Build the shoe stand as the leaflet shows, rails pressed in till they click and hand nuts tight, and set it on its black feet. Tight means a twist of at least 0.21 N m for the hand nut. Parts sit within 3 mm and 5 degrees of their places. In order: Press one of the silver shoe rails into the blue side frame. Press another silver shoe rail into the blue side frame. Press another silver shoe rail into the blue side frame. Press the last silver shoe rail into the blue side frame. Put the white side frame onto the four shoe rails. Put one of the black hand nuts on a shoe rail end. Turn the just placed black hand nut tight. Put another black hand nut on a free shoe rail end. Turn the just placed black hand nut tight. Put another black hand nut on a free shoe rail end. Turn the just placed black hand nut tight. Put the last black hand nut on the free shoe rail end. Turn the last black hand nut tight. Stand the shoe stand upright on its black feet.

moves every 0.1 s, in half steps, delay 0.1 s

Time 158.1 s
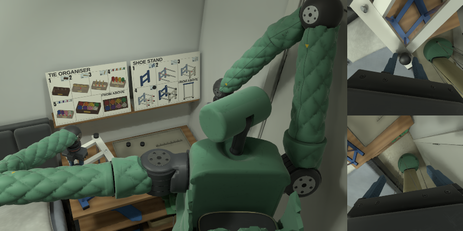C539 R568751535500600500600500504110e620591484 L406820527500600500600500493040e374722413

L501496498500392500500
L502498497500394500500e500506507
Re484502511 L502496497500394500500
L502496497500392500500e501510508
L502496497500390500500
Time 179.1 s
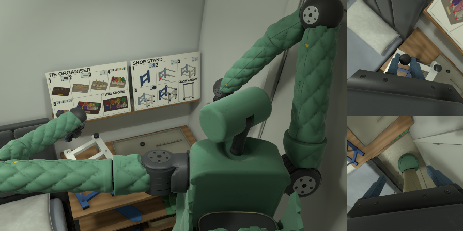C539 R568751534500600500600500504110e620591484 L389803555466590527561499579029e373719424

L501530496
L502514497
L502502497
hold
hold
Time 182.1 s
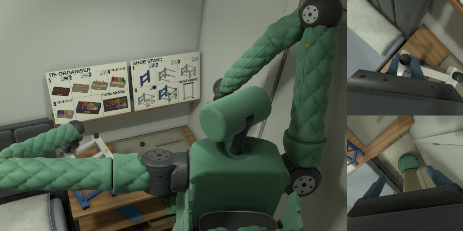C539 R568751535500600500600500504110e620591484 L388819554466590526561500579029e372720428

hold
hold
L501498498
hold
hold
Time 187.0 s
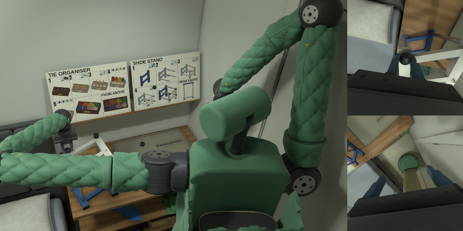C539 R568751535500600500600500504110e619591484 L389819553500600500597500524029e372721435

L502498497499626502500
L502498497499614502500
L504498498499610502500
L504498498499608502500
L502498497499610502500
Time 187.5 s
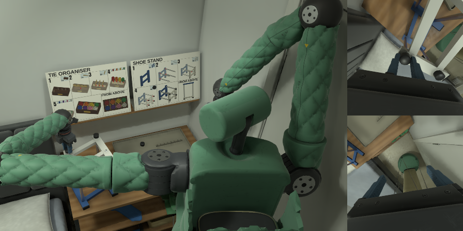C539 R568751535500600500600500504110e619591484 L389819553499600500563500423029e372721435

L502498497500608500500
L502498497500610500500
L504498498500608500500
L504498498500606500500
L504498498500606500500
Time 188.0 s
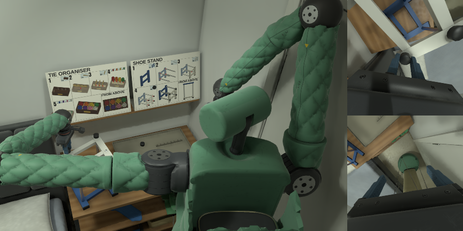C539 R568751535500600500600500504110e619591484 L389819553499600500467500406029e372721435

L504498498500610500500
L504498498499610502500
L502498497499602502511
L502498497500562500500
L502498497500524500500
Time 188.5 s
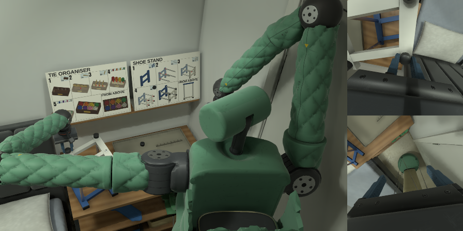C539 R568751535500600500600500504110e619591484 L389820553500600501404500473039e372721435

hold
L503494500499492502500
L503494500500452500500
L502496497500412500500
L502496497500396500500
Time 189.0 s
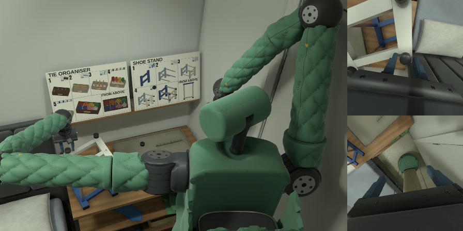C539 R568751535500600500600500504110e619591484 L389819553500600500411500455040e372721435

L504496498502394501500
L501496498502390501500
Re490504513 L502496497500390500500e500512510
L502496497500392500500
L503494500500378500500
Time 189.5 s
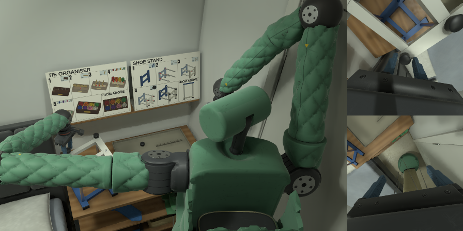C539 R568751535500600500600500504110e620591484 L389820553499600500485500401040e372721435

L502498497500380500500
L502498497500390500500
L502496497502394501500
L502496497500390500500
L504496498500392500500
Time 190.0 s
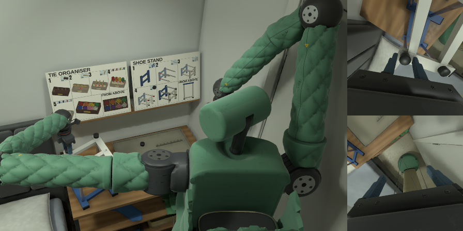C539 R568751535500600500600500504110e620591484 L389820553499600500581501442040e372721435

L503496500500394500500
L502496497500392500500
L502496497500390500500
L501496498502392501500
L501496498502392501500
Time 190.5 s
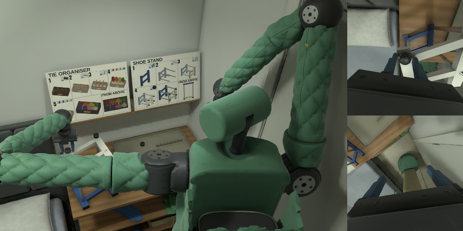C539 R568751535500600500600500504110e620591484 L389820553500600499592500539040e372721435

L502496497500392500500
L504496498500394500500
L504496498500390500500
L504496498500392500500
L501496498502390501500
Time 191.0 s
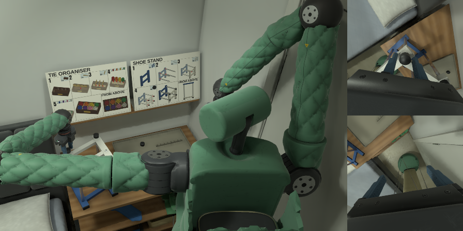C539 R568751535500600500600500504110e620591484 L389820553500600499514501599040e372721436

Re490504513 L501496498502394501500e500512507
L502496497500392500500
L504494498502384501500
L502496497502422501500
L502496497500474500500
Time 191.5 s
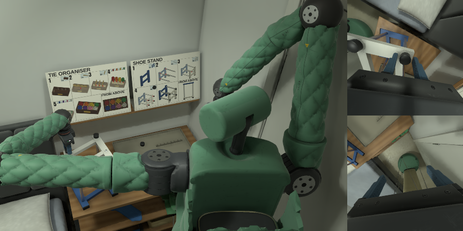C539 R568751535500600500600500504110e620591484 L389820553500600500427500569040e372721435

L503496500
L503496500500500500460
hold
hold
hold
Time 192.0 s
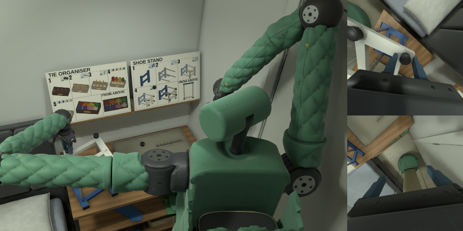C539 R568751535500600500600500504110e620591484 L389820553500600500424500565029e372722435

hold
hold
L502496497500546500500
L502496497500592500500
L502496497500606500500
L502496497500608500500
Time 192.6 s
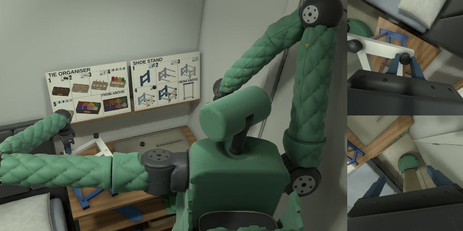C539 R568751535500600500600500504110e620591484 L389820553500600500459500591029e372721435

L502496497500608500500
L502496497500608500500
L502496497500608500500
L502496497498610499500
L502496497498608499500
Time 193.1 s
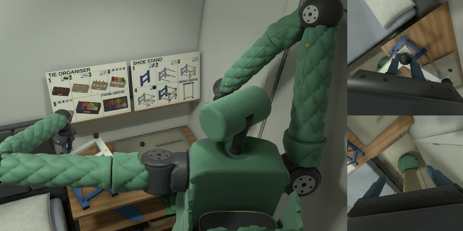C539 R568751535500600500600500504110e620591484 L389820553500600500557500582029e372721435

L502496497500610500500
L504496498499610502500
L504496498499606502500
L502496497500608500500
L502496497500608500500
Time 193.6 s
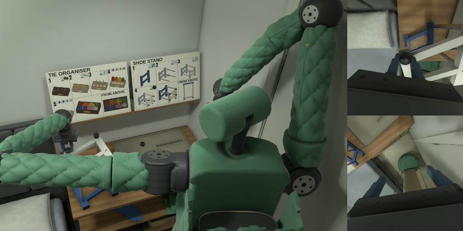C539 R568751535500600500600500504110e620591484 L389820553500600500600500493029e372721435

L501496498499608502500
L503496500499610502500
L504496498500608500500
Re488506513 L504496498500608500500e500512507
L502496497500608500500
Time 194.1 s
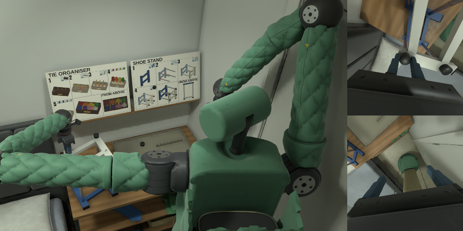C539 R568751535500600500600500504110e620591484 L389820553499600500548500412029e372721435

L504496498500626500500
L504496498500624500500
L502496497500614500500
L502496497500608500500
L502496497499606502500
